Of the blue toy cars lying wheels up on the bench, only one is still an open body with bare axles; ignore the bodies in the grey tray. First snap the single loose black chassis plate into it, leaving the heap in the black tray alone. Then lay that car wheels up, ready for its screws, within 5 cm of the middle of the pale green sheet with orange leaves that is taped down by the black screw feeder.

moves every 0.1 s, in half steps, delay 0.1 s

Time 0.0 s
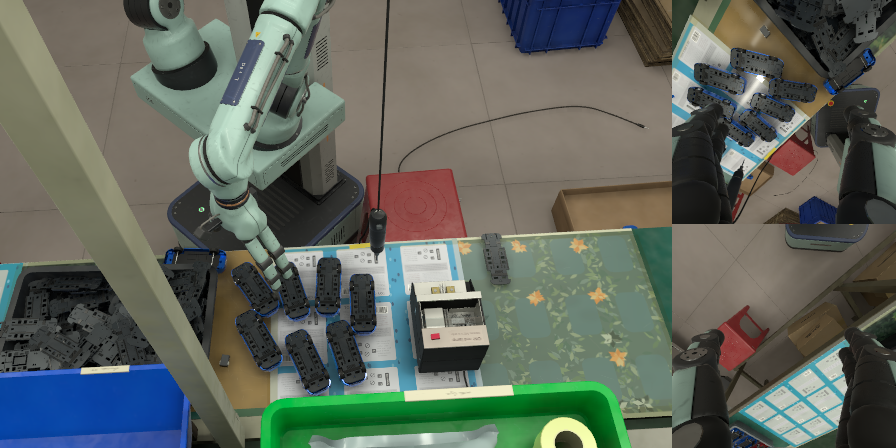C556 R282765494500600500574500432152t500408677i515590678m485590678e325683571 L450765413500600500426500568153t500592677i515409678m485409678e483671492

hold
L490498508497496501500t500496500i500504500m500504500
L475498522490488501500t500497501i500503501m500503501
L457496540483478501500t500489504i500508503m500508503
L442492554476470504500t500499500i500502500m500502500e514486567
L434492558473466507500t500496501i500503501m500503501e505486578
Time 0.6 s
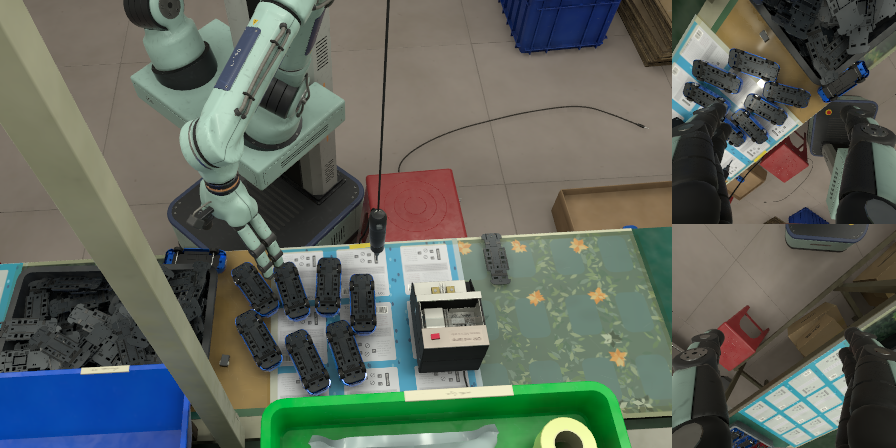C556 R282765494500600500574500432152t500408677i515590678m485590678e325683571 L444765418500600492419505559148t500585679i515415680m485415680e485670497

L432492562474464508500t500490502i500508502m500508502e495486579
L432494562475466511500t500502499i500499499m500499499e489488575
L434494558475468511500t500497500i500503500m500503500e483490574
L438494556477470512500t500507497i500495498m500495498e480492568
L439496554477470514500
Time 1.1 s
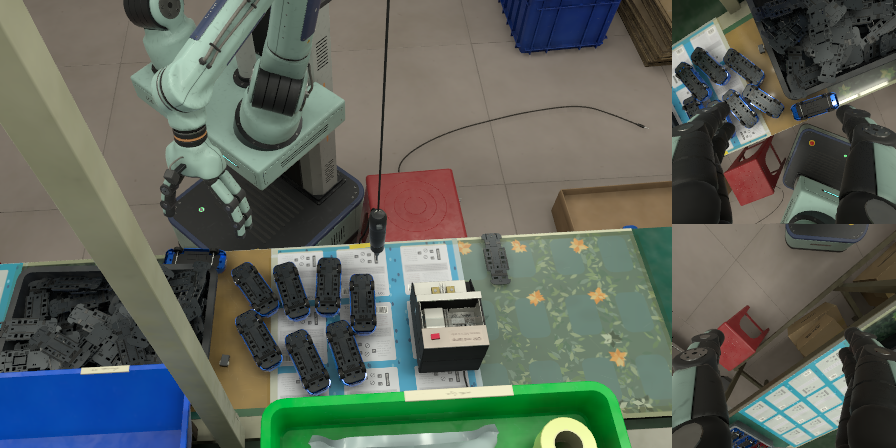C556 R282765494500600500574500432152t500408677i515590678m485590678e325683571 L427763433499595468405509530142t500582679i515418680m485418680e484667517

L440496553477472514500i500496498m500496498
L445496549480474514500
L457496537486480512500
L474498524490488508500
L489498510495496504500
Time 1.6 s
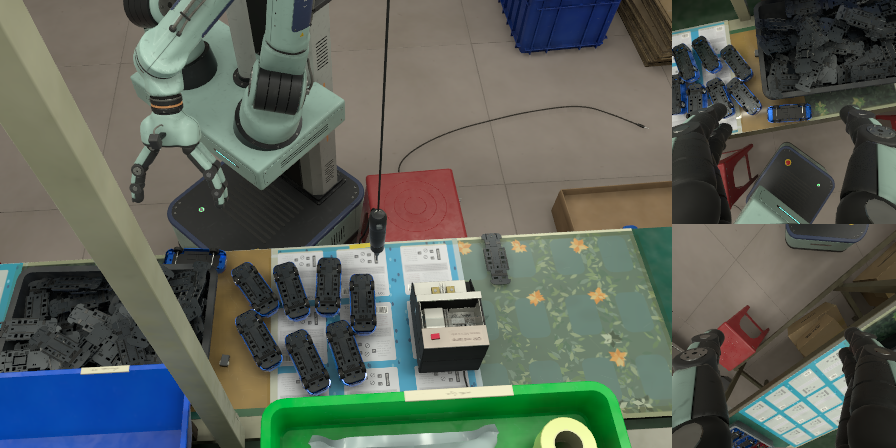C556 R282765494500600500574500432152t500408677i515590678m485590678e325683571 L413762445498587451400501506150t500587677i515415678m485415678e479666529

L496498502
hold
hold
hold
R500504500 L500506500
R500516500e500516500 L500518500e503518499
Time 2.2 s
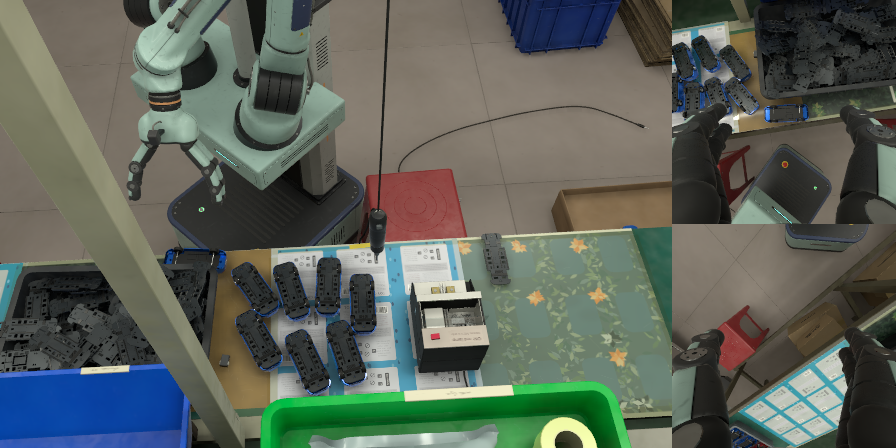C556 R282765494500600500574500432152t500408677i515590678m485590678e325683571 L412762446497587450400500506150t500587677i515414678m485414678e479666531

R500532500e500534500 L500530500e502534501
R500544500e500544500 L500542500e502544501
R500550500e498544499 L500552500e499542497
R500552500e498544499 L500554500e498542496
R500546500e500542500 L500546500e500542500
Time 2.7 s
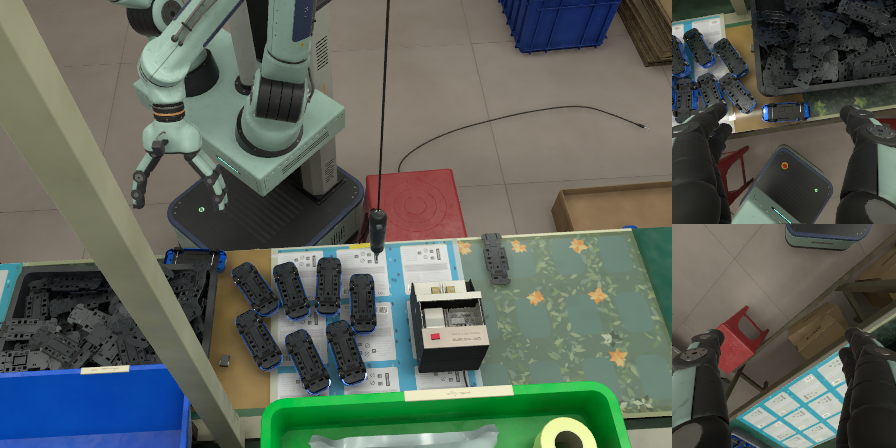C556 R282774494500600500574500432152t500408677i515590678m485590678e325691571 L412771446497587450400500506150t500587677i515414678m485414678e478674530

R502542501e500542500 L500540500e501542503
R502540501e499542502 L500540500e501544503
R500544500e500544500 L500544500e500544500
R500544500e500544500 L500544500e502544501
R500544500e500544500 L500544500e502544501
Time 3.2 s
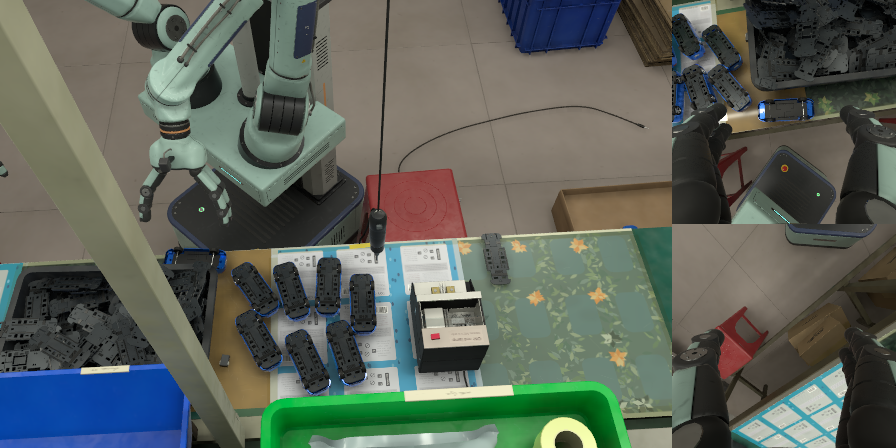C556 R282786494500600500574500432152t500408677i515590678m485590678e325702571 L412782446497587450400500506150t500587677i515414678m485414678e478685530

R500544500e500544500 L500544500e502544501
R500542500e500544500 L500542500e502544501
R500540500e500544500 L500540500e502544501
R500532500e502542501 L500534500e504544505
R500522500e502532501 L500522500e503534507
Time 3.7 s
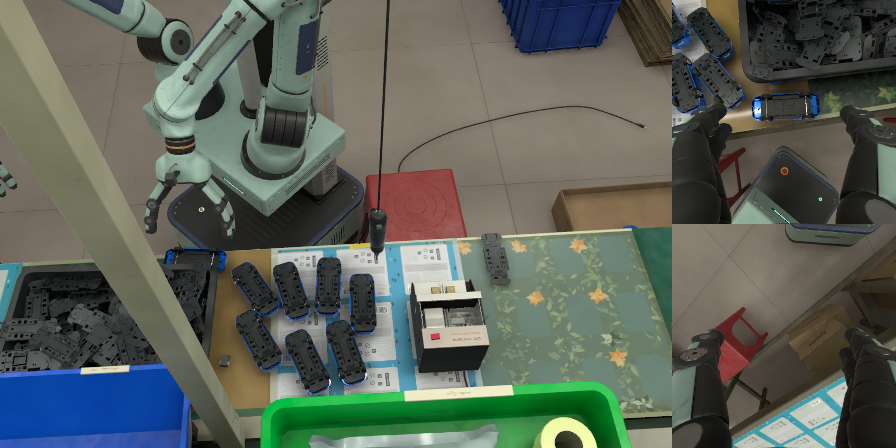C556 R282797494500600500574500432152t500408677i515590678m485590678e325714571 L413794446497587450400500506150t500587677i515414678m485414678e478697530

Le502516504
hold
hold
hold
hold
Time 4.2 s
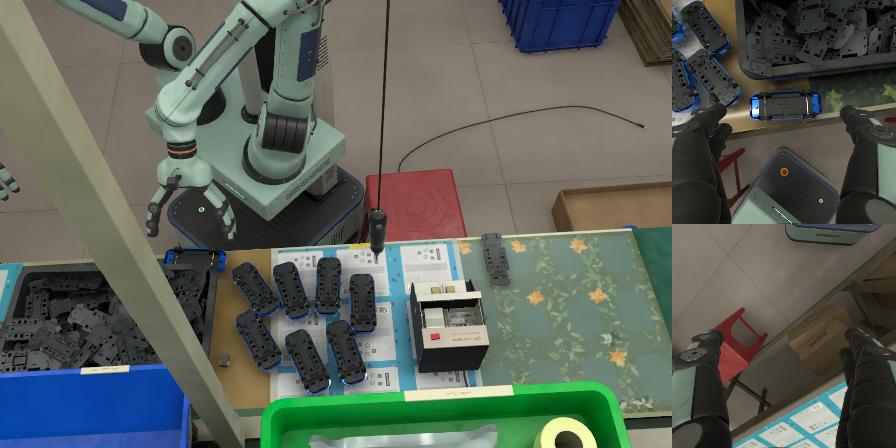C556 R282800494500600500574500432152t500408677i515590678m485590678e325718571 L412797446497587450400500506150t500587677i515414678m485414678e479701531

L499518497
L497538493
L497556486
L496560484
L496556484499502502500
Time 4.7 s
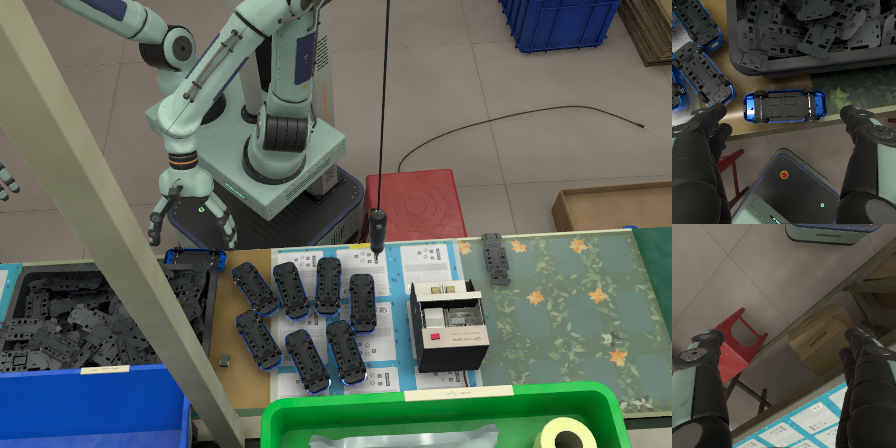C556 R282800494500600500574500432152t500408677i515590678m485590678e325718571 L412807443498587450400501506150t500587677i515414678m485414678e475700523

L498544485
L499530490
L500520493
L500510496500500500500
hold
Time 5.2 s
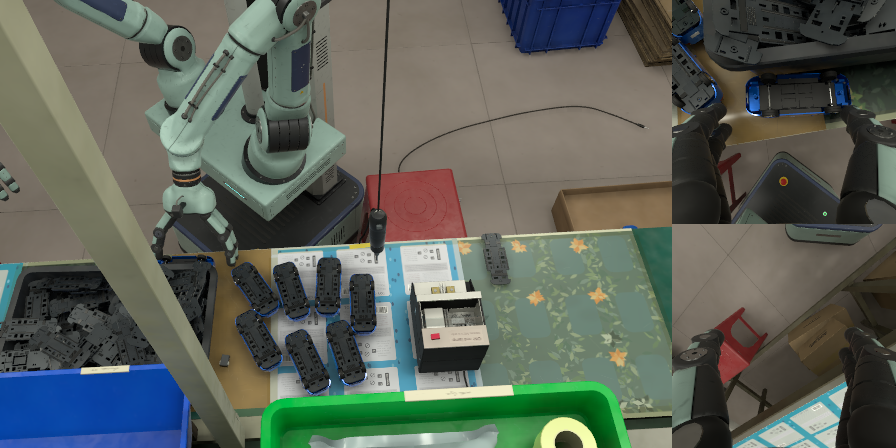C556 R282800494500600500574500432152t500408677i515590678m485590678e325718571 L411814441497586450400500506151t500587677i515414678m485414678e473700515

hold
hold
L500486504
L501470510
L501448517
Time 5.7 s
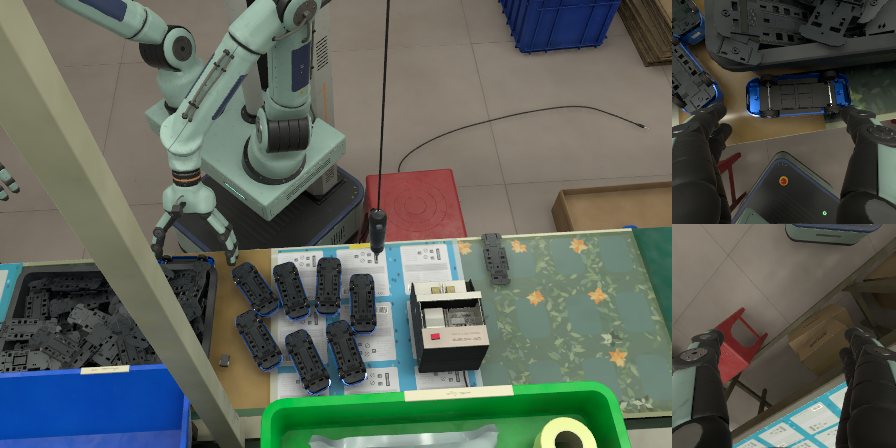C556 R282800494500600500574500432152t500408677i515590678m485590678e325718571 L411812441497587450400500506151t500587677i515414678m485414678e473700516

L503434523
L502442524
L501460517
L500482507
hold
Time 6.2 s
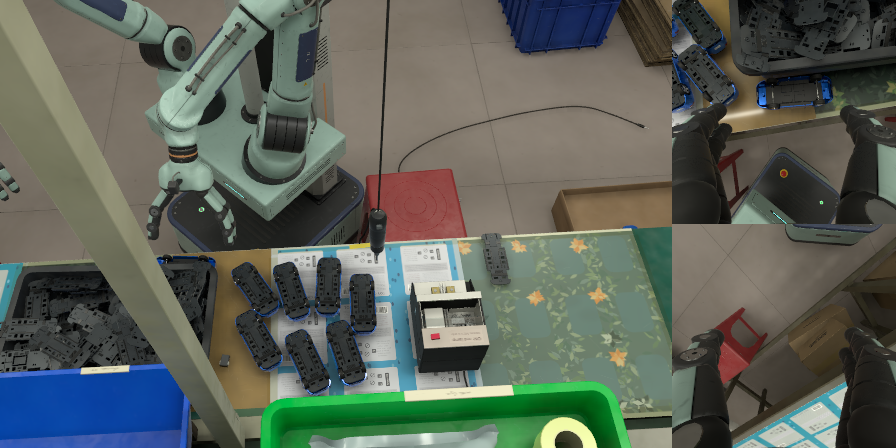C556 R282800494500600500574500432152t500408677i515590678m485590678e325718571 L412799446497586450400500506150t500587677i515414678m485414678e478701530

hold
L500500500
hold
L495506492497500501500
L486518480493498500500
L483530471491498499500e476494451
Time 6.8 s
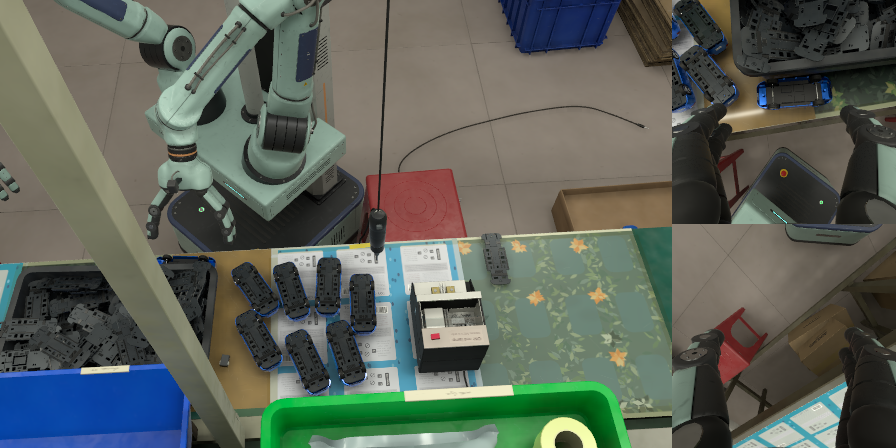C556 R282800494500600500574500432152t500408677i515590678m485590678e325718571 L411800446497586449400500506150t500587677i515414678m485414678e477701530

L481534470493498500500e482496438
L483534471492498502500e483498436
L485530475492500502500e476498455
L490524482e461496495
L496522488e447496526
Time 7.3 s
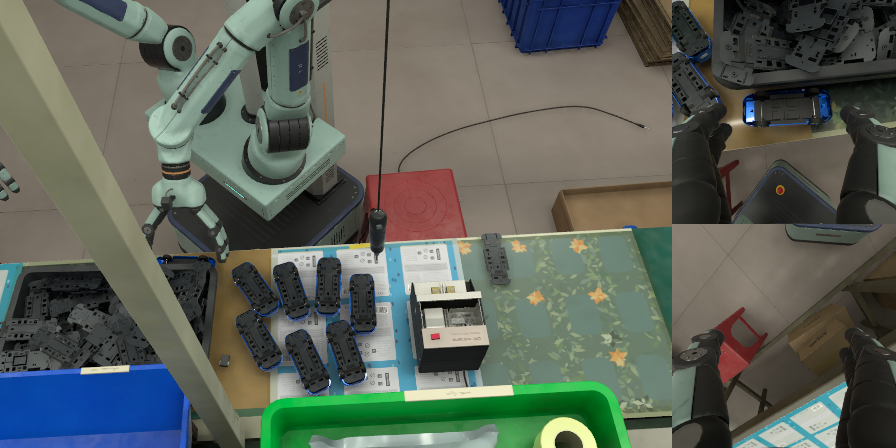C556 R282800494500600500574500432152t500408677i515590678m485590678e325718571 L407808438497582443400500504150t500587677i515414678m485414678e471700515

L499520490e443496533
L499520490e447498526
L499518490500500500500e454500519
L500516493e464502513
hold
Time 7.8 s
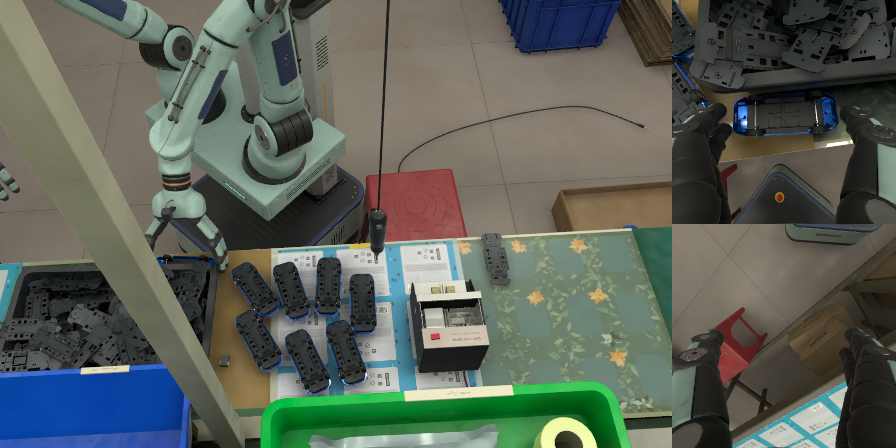C556 R282800494500600500574500432152t500408677i515590678m485590678e325718571 L406813435498582443400500504150t500587677i515414678m485414678e457699522

hold
L500500500t500499500i500501500m500501500
Lt500496500i500505500m500505500
Lt500495500i500506500m500506500
Lt500496500i500505500m500505500
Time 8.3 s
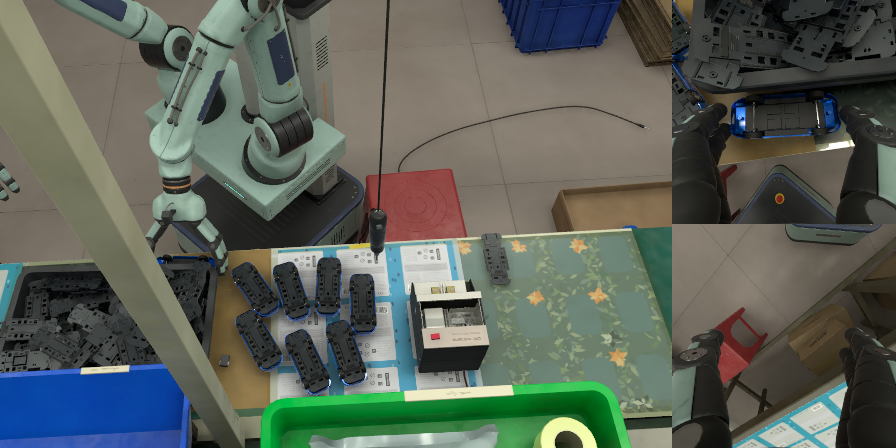C556 R282800494500600500574500432152t500408677i515590678m485590678e325718571 L406814434497582443400500505147t500586677i515416678m485416678e455699522

Lt500497500i500505500m500505500
Lt500498500i500505500m500505500
Lt500502500i500501500m500501500
Lt500497501i500503501m500503501
Lt500491503i500506502m500506502
Lt500487503i500509502m500508502
Lm500508502
Lt500488502i500510502m500510502
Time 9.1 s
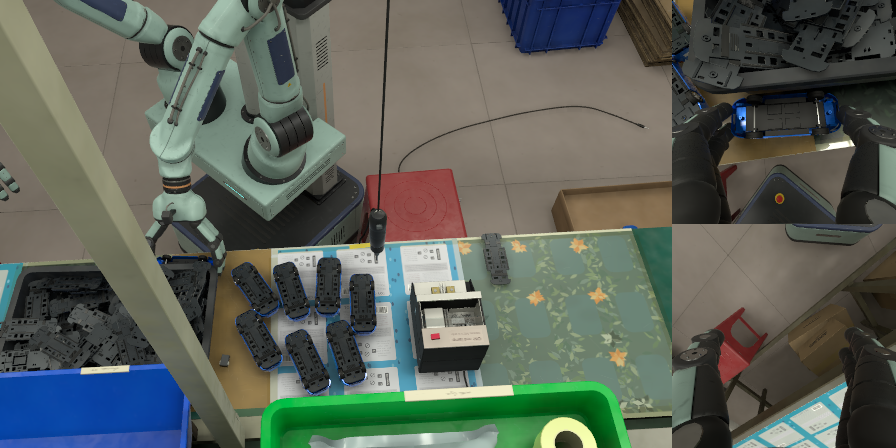C556 R282800494500600500574500432152t500408677i515590678m485590678e325718571 L406814434497582443400500505136t500581677i515423678m485423678e455699522

hold
L499496506e497500512
L495488516e497500528
L493470524e511500539
L497452524e529502545
L503442525500498500500e536504552
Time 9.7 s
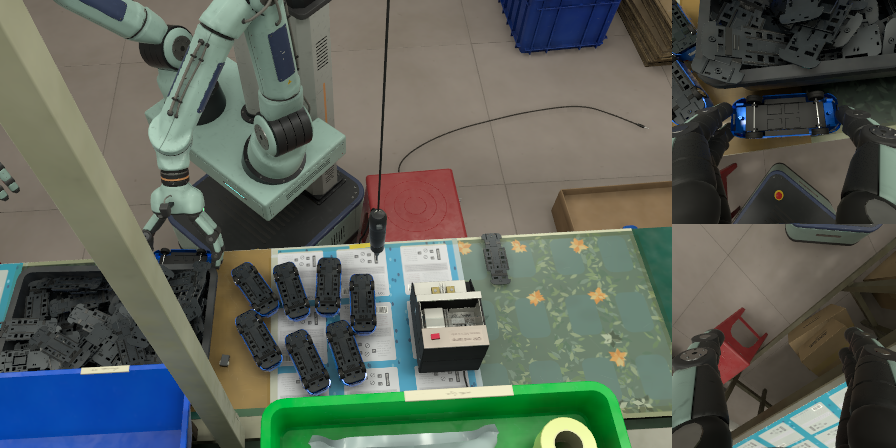C556 R282800494500600500574500432152t500408677i515590678m485590678e325718571 L405810438497582443400500505136t500581677i515423678m485423678e456699527

L519448537502494501500e534508567
L535454547503490502500e530512581
L543458552506488501500e533518585
L553462555511484502500e547522573
L567468559514480504500e559524564
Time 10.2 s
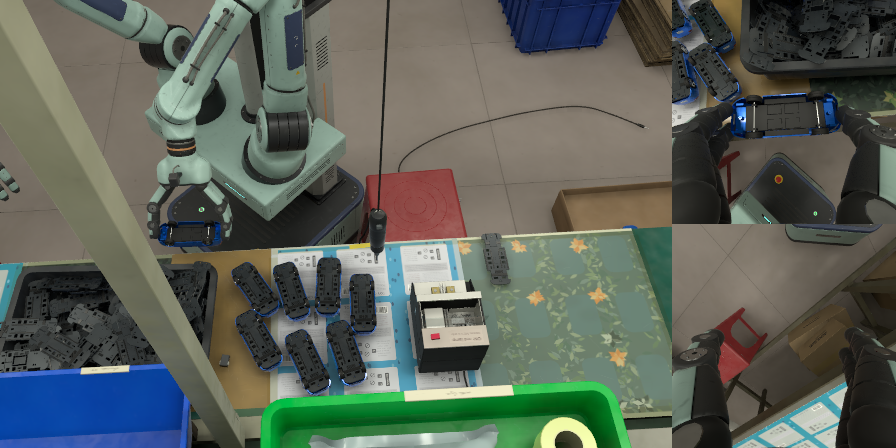C556 R282800494500600500574500432152t500408677i515590678m485590678e325718571 L413798449500584445400498498135t500581677i515423678m485423678e466702546

L579472562517478503500e562528561
L581476559518480501500e556530555
L582480554518480501500e555530545
L584482551518480501500e554530538
L590482552518478501500e551532540
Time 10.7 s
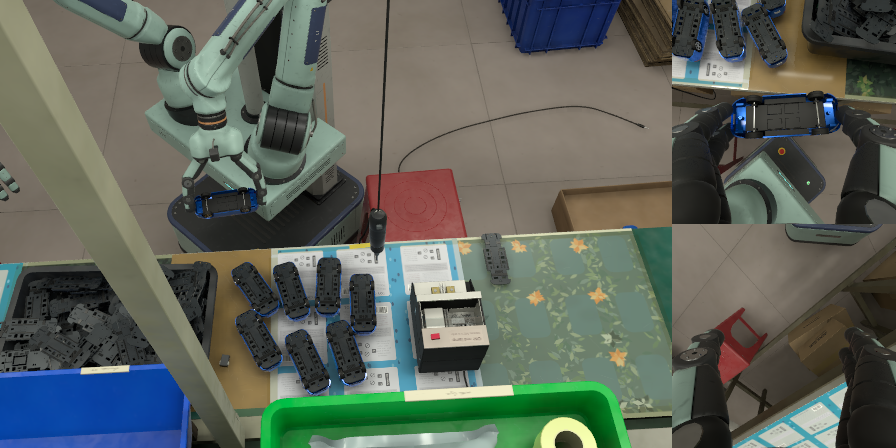C556 R282800494500600500574500432152t500408677i515590678m485590678e325718571 L435791466504591460402495479135t500581677i515423678m485423678e486712563

L593482554519476500500e548536541
L604486556516476500500e547544547
L613492557512474500500e550554553
L621496555508472498500e546560556
L625498548507470497500e542562551
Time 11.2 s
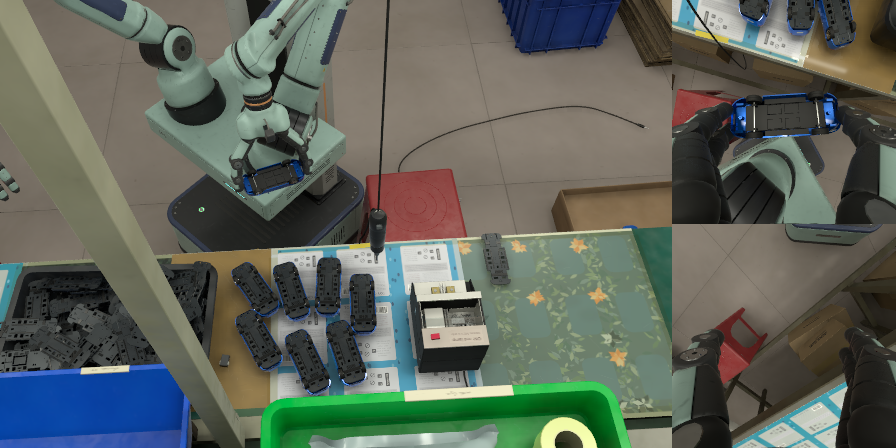C556 R282800494500600500574500432152t500408677i515590678m485590678e325718571 L460788479507596471408495461135t500581677i515423678m485423678e498722574

L631500539507470497500e530558546
L635502532506470494500e528554538
L637504524504470493500e525546529
L637504517502470492500e520538521
L638504511501470491500e517528515
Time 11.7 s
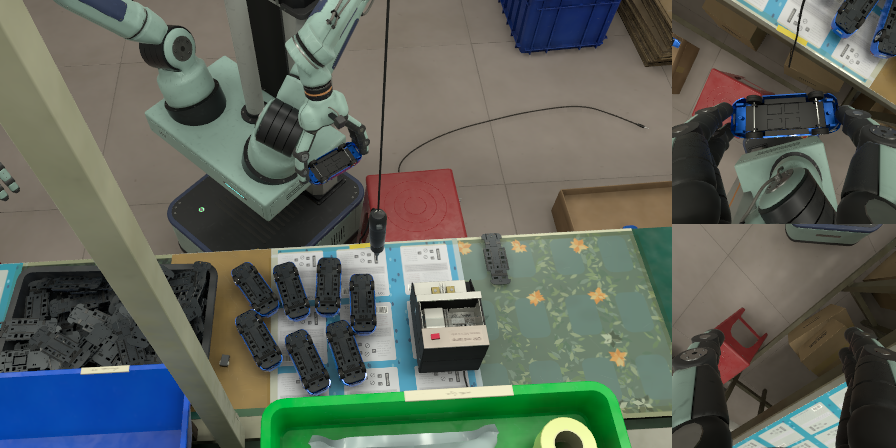C556 R282800494500600500574500432152t500408677i515590678m485590678e325718571 L494789487513597478421497439135t500581677i515423678m485423678e509739586

L639506507499470490500e503514511
L639506502500470488500e491496504
L639506498500470488500e490486494
L638506488498470487500e502480480
L638508481498470487500e522482467
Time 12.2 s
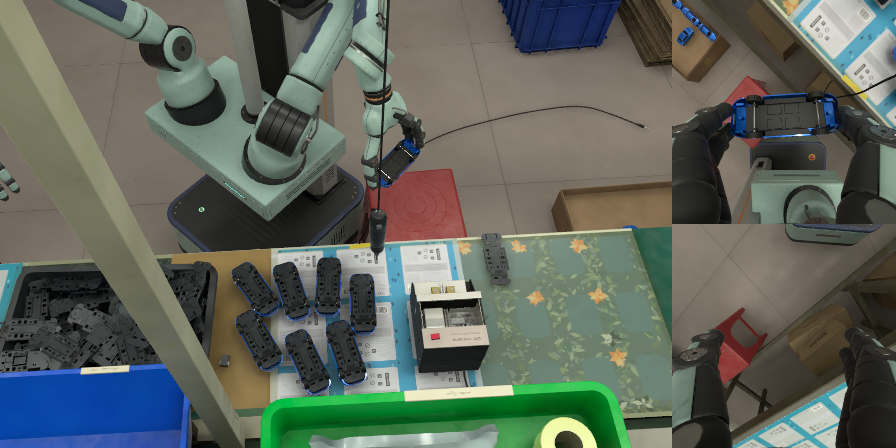C556 R282800494500600500574500432152t500408677i515590678m485590678e325718571 L530792488523596482438500421135t500581677i515423678m485423678e511743588

L634510468499470486500e538484453
L633512459498470485500e542484441
L630512448496470484500e544478431
L627512441496470484500e545478422
L623512436496472484500e547482414
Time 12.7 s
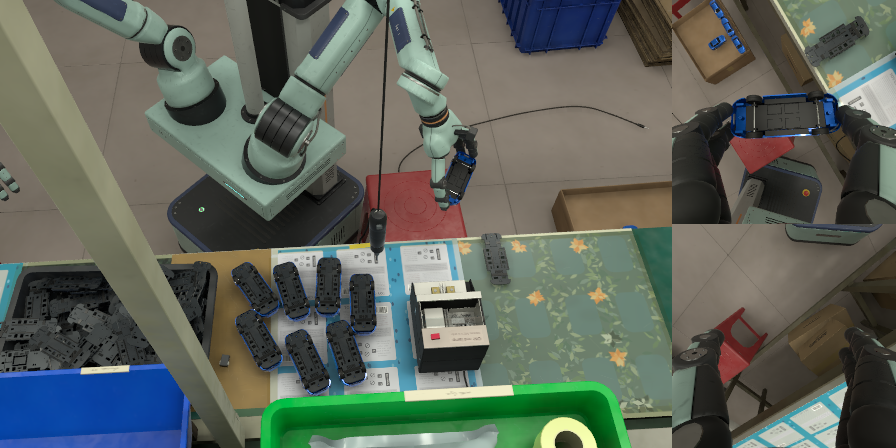C556 R282800494500600500574500432152t500408677i515590678m485590678e325718571 L567796475536593489463503407135t500581677i515423678m485423678e523738570

L622512433496472484500e546486409
L621512431496472484500e546492404
L618516429497472482500e545500399
L609518428495474481500
L597520428494476482500
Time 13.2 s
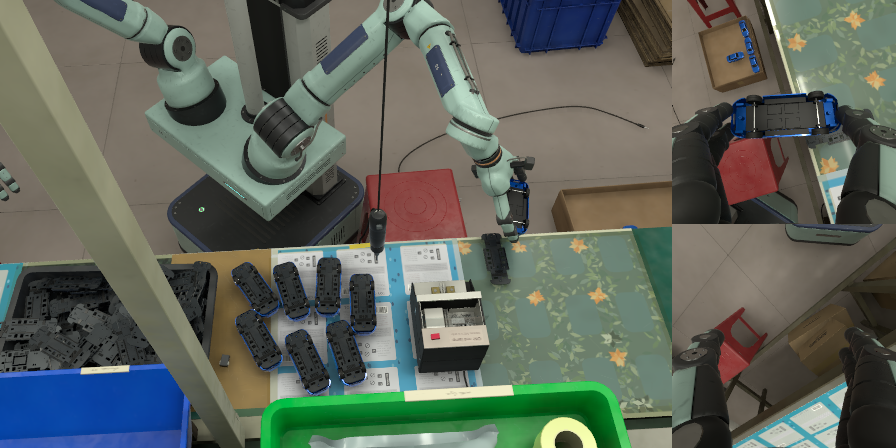C556 R282800494500600500574500432152t500408677i515590678m485590678e325718571 L597801457548588497487504401135t500581677i515423678m485423678e536737544

L586522428495478485500
L570524430495482485500e535526411
L554522437496484488500
L537518454496488491500
L525510471496492491500
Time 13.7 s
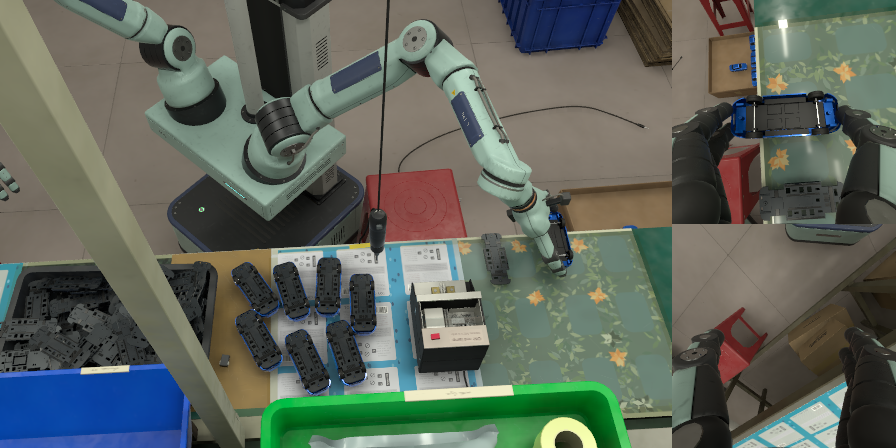C556 R282800494500600500574500432152t500408677i515590678m485590678e325718571 L613808442555584503502502400135t500581677i515423678m485423678e543742524

hold
L505496499
hold
hold
L500506500
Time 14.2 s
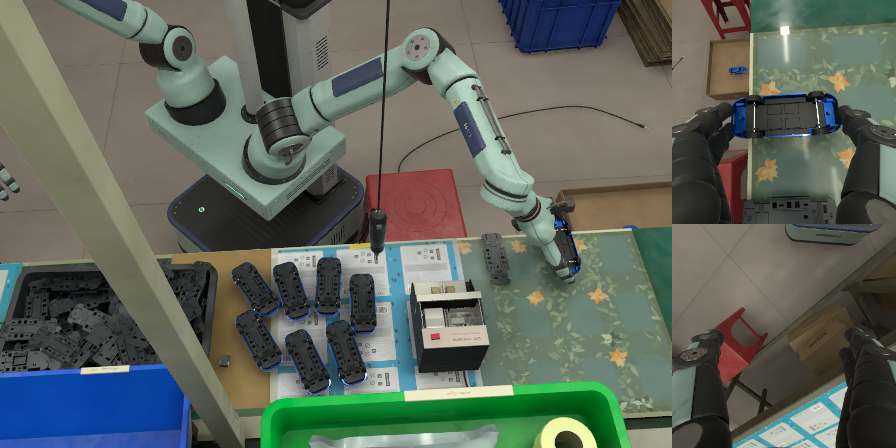C556 R282800494500600500574500432152t500408677i515590678m485590678e325718571 L615808439557582503505500400135t500581677i515423678m485423678e544744520

L500514500
L499522502500502500500
L499524502
L501520503
L500512500
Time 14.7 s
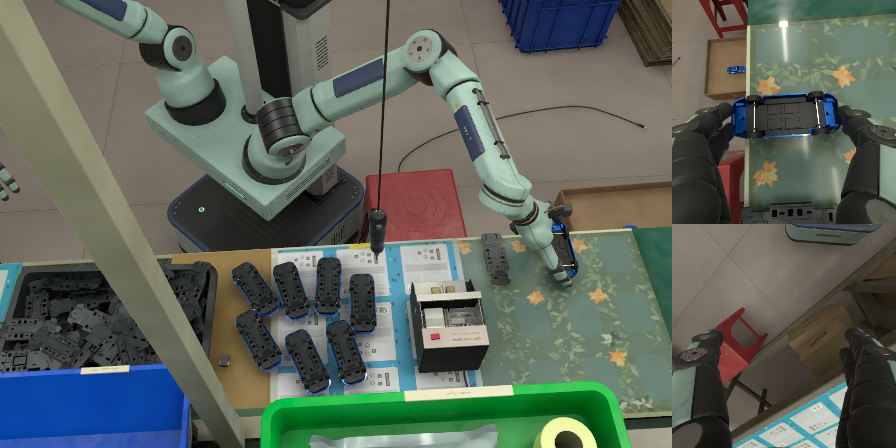C556 R282800494500600500574500432152t500408677i515590678m485590678e325718571 L615813439557582502504500400135t500581677i515423678m485423678e545745521

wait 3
L500502500t500489503i500509502m500508502
Lt500496503i500503502m500503502
Lt500500502i500497501m500496501
Lt500509500i500493501m500493501
Li500489499m500488499
Li500490499
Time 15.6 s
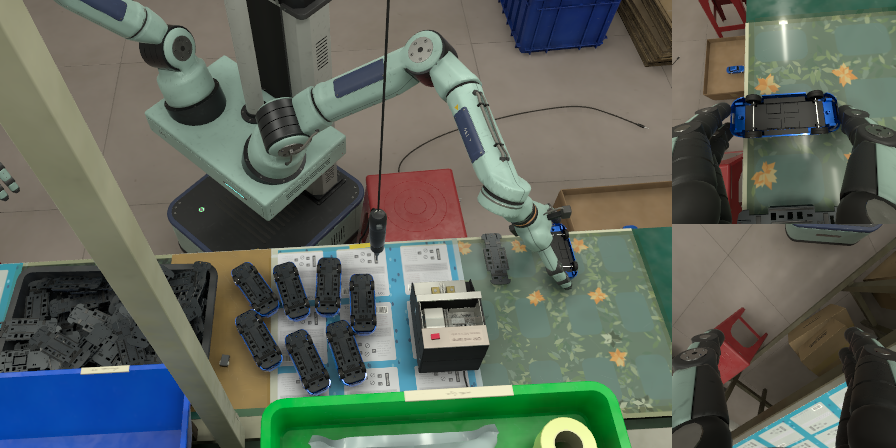C556 R282800494500600500574500432152t500408677i515590678m485590678e325718571 L615814439557582502504500400142t500584678i515419679m485419679e545746521

Lt500504499
Li500498500
hold
L497488501t500497500i500504500m500504500
L493466500t500493500i500508500m500507500
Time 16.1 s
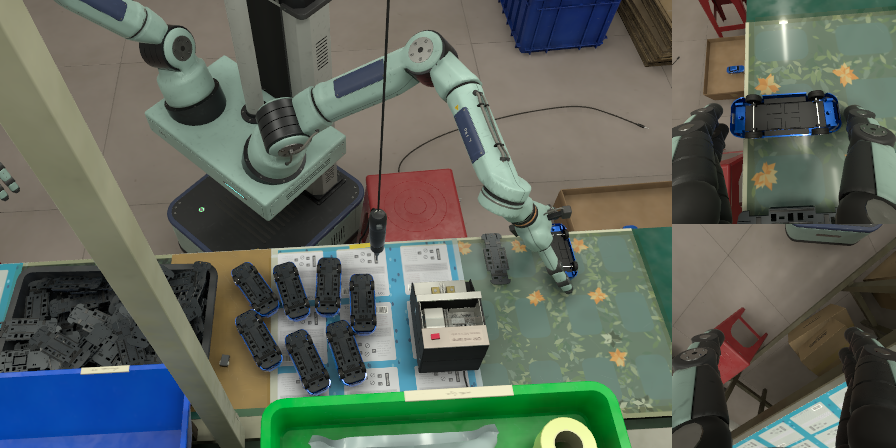C556 R282800494500600500574500432152t500408677i515590678m485590678e325718571 L615814439557582502504500400153t500592677i515409678m485409678e545746521

L486444501502506504500t500490500i500510500m500510500
L475430503506516509500t500490500i500510500m500510500
L468440506511528513500t500491500i500510500m500510500e481474516
L463464508516540517500t500492500i500510500m500511500e488486523
L463488508516548519500t500494499i500511499m500511499e495496527
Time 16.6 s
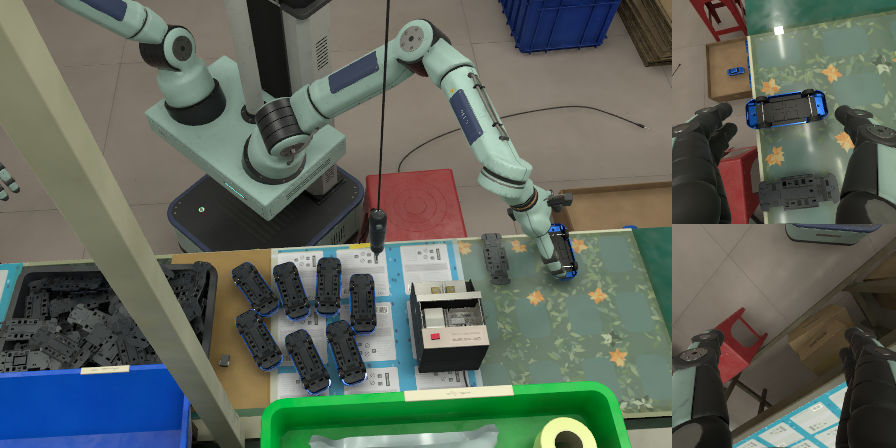C556 R282800494500600500574500432152t500408677i515590678m485590678e325718571 L609800440552585499489506401130t500577677i515425679m485425678e540739524

L461496507516552519500t500494499i500511499m500511499e499500529
L460500508512552519500t500494500i500510500m500505500
L463504508510552518500t500493500i500504500m500505500
L464508509509554517500t500492500i500503501m500504501
L464510509508554514500t500502500i500503500
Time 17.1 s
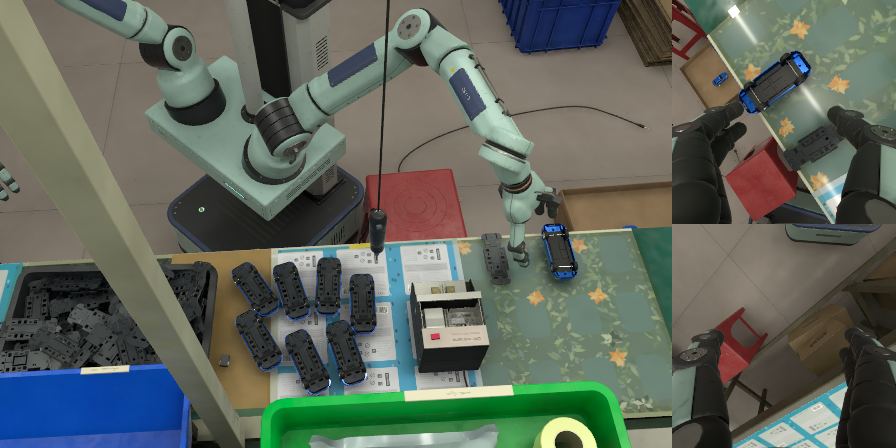C556 R282800494500600500574500432152t500408677i515590678m485590678e325718571 L599800442537592490448512416110t500569677i515438678m485436678e540739531

L463510508506554513500t500499500i500506500m500507500
L463510508503556514500i500501500m500501500e513524529
L463510508502556513500t500495500i500499500e515530530
L466510510500556512500t500496500
L464510509498554511500
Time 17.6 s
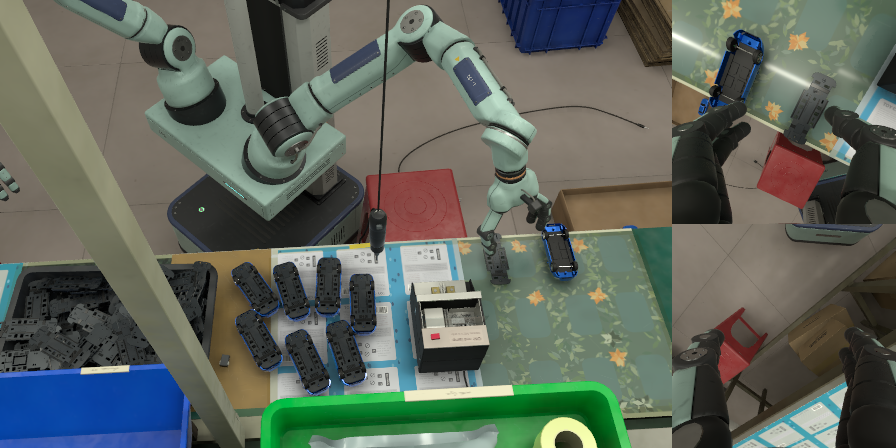C556 R282800494500600500574500432152t500408677i515590678m485590678e325718571 L589803444519596481412507452102t500565677i515441678m485441678e543744539

L464510509495552509500m500499500
L470510507494544506500
L479506504495534504500
L487502502498520503500
hold
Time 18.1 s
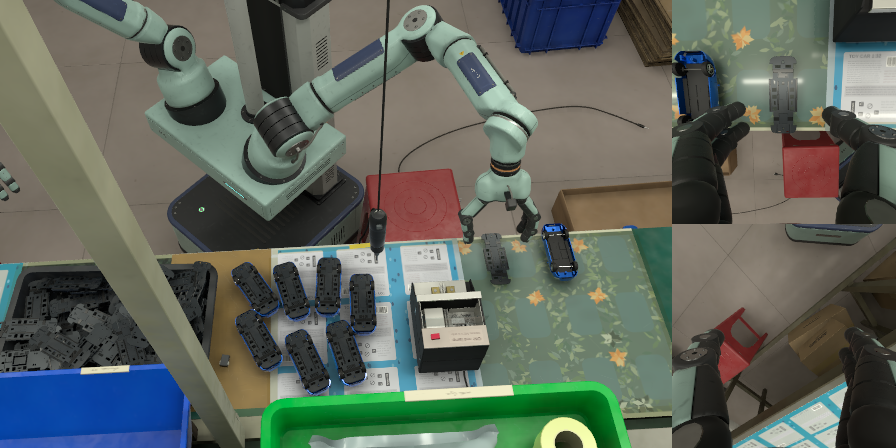C556 R282800494500600500574500432152t500408677i515590678m485590678e325718571 L581805445503596473400501493101t500563677i515440678m485440678e544750545

hold
hold
L502506497t500496500i500503500m500503500
L502510492t500493500i500507500m500506500e509514496
L504512489t500490500i500510500m500510500e510516495
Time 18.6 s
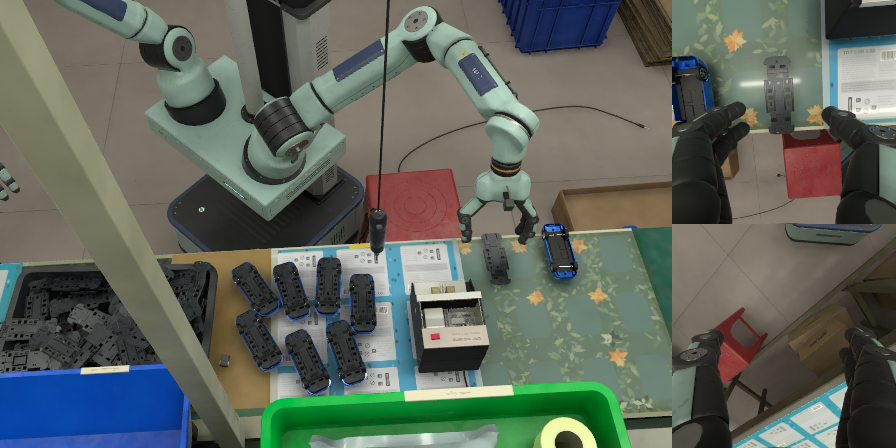C556 R282800494500600500574500432152t500408677i515590678m485590678e325718571 L580806445501596473400500496095t500560677i515442678m485442678e545751545

L504510489t500490500i500512500m500511500e507510492
L503512490i500512494m500512495e505506491
L502512489t500495500i500512489m500512490e505506491
L503516488t500494495i500506492m500507492e507508492
L504518486t500491490i500504493m500504493e508510491
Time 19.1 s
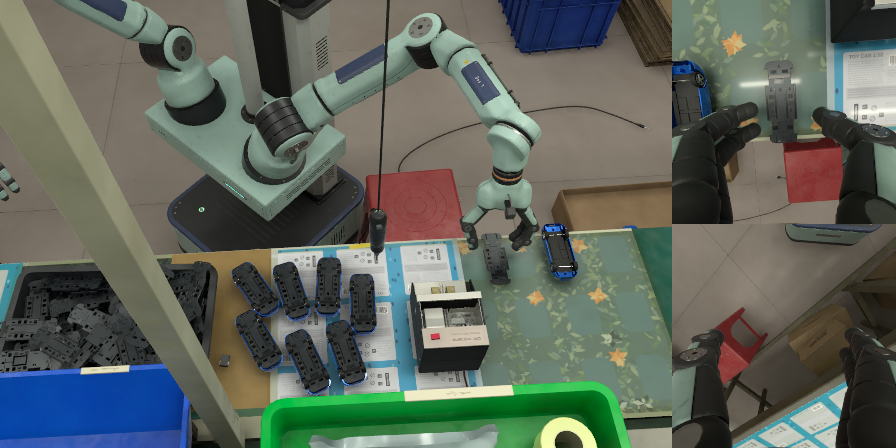C556 R282800494500600500574500432152t500408677i515590678m485590678e325718571 L581810442501596473400500496066t500548676i515460669m485460670e547754543

L506520487t500492492i500500499m500500499e508510491
L504518486t500498501i500504497m500503497
L503516488t500501500i500501498m500501498
L503516490t500498495m500501497
L501516494t500497497i500501500m500501500
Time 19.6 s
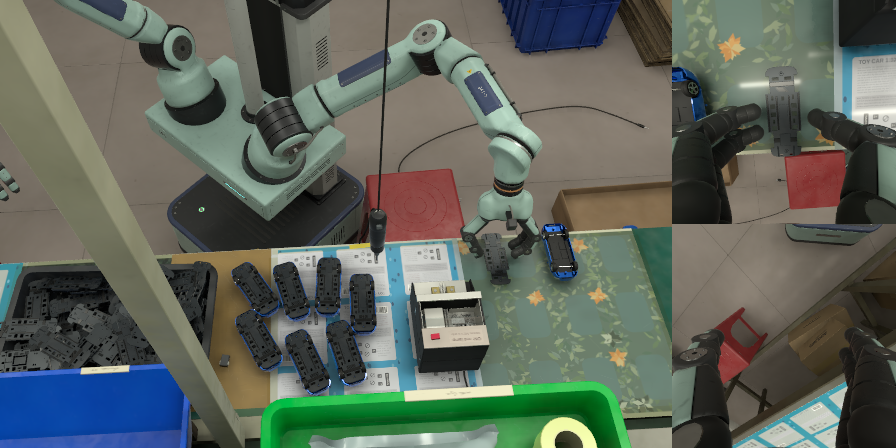C556 R282800494500600500574500432152t500408677i515590678m485590678e325718571 L582814439501596473400500496057t500542670i515463666m485462666e549755540

L500516496t500500497i500499500m500500499
L501514498t500500499i500500499
L501514498t500497499i500502499m500503499
L501512498t500499499i500499500m500500499
L501508498t500500498m500499500
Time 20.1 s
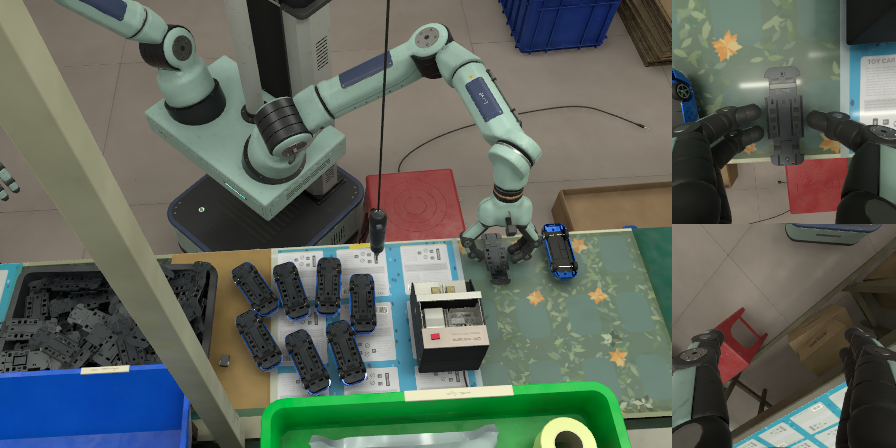C556 R282800494500600500574500432152t500408677i515590678m485590678e325718571 L583818438501596473400500496053t500539666i515464665m485464665e550757540

L500506500
L500506500
L500508500m500498501
L500510500
Lm500497502
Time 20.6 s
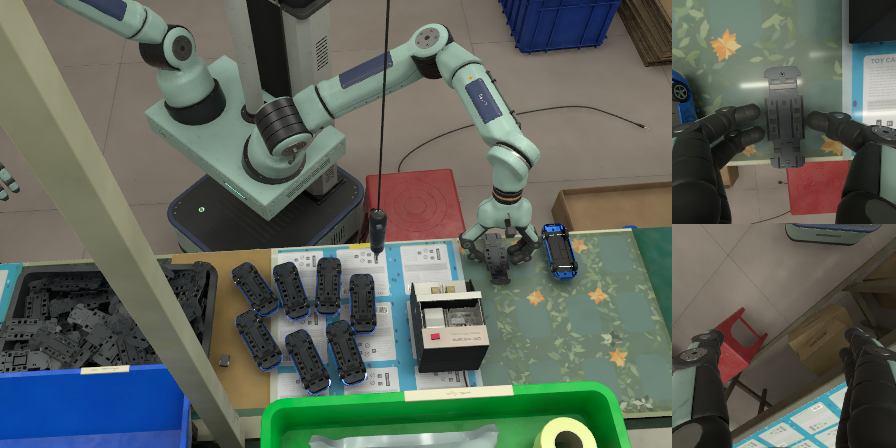C556 R282800494500600500574500432152t500408677i515590678m485590678e325718571 L583819438502596473400501496054t500539664i515462665m485464663e550758539

hold
Lm500496503
hold
Lm500496504
Lt500496495i500503495m500503498
Lt500495495i500505495m500505497
hold
Li500504499m500504499
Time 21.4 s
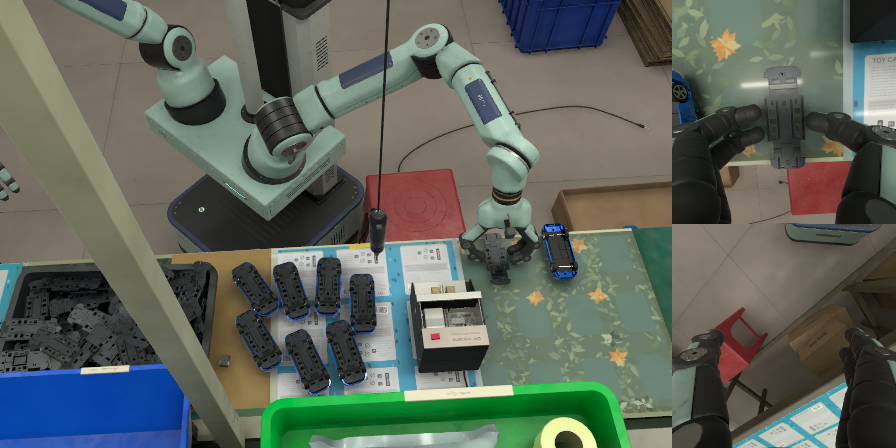C556 R282800494500600500574500432152t500408677i515590678m485590678e325718571 L583819438502596473400501496049t500536660i515465662m485465661e550758539

Lt500499500i500504500m500505500
Lt500498500i500505500m500501500
Lt500502502i500505500
Li500506500m500499500
Lt500499500i500502499m500502500
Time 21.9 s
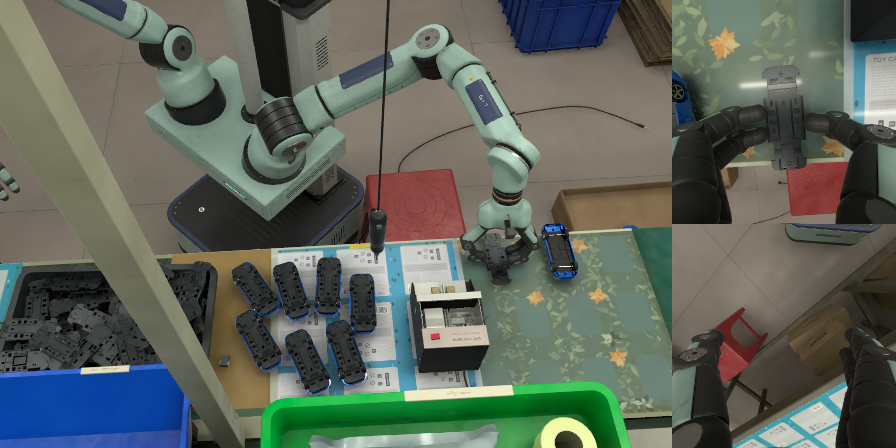C556 R282800494500600500574500432152t500408677i515590678m485590678e325718571 L583820438501596473400500496043t500535659i515470661m485468660e550758540

Lt500497498m500503499
Lt500496498
Li500502499
Lm500503500
L502498501
L502494501t500496499i500503499
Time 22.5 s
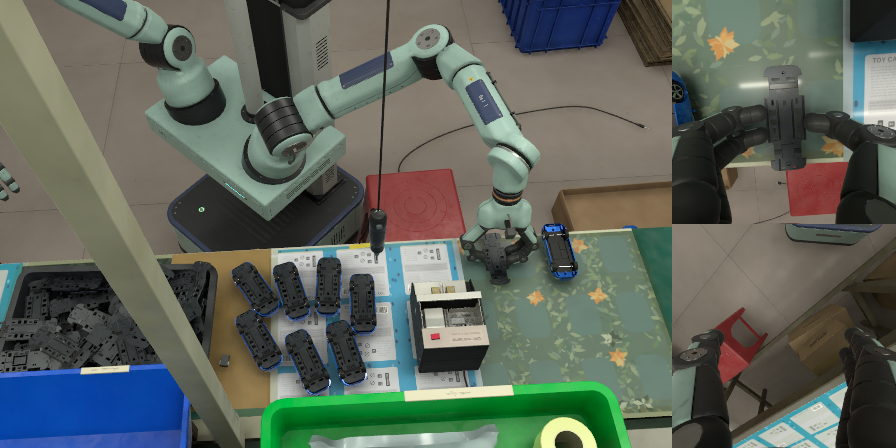C556 R282800494500600500574500432152t500408677i515590678m485590678e325718571 L583820438501596473400500496043t500535659i515471660m485469660e550758540

L500490500
L497484501t500495498i500504499m500504499
L496480502i500504498
L501474503t500494497i500505498m500505498
L511470502t500493497
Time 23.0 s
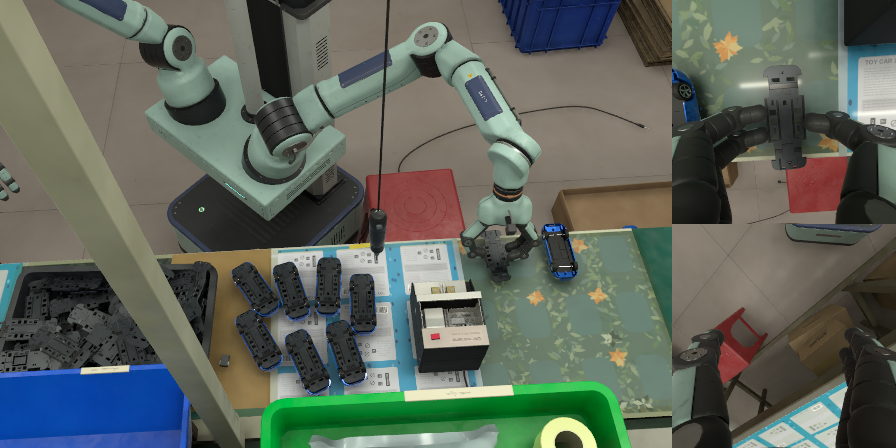C556 R282800494500600500574500432152t500408677i515590678m485590678e325718571 L582816438501596473400500496042t500535659i515471660m485470660e550757540

L524464503e497492489
L536454506
L545456506
L548468506
L546486505500498500500
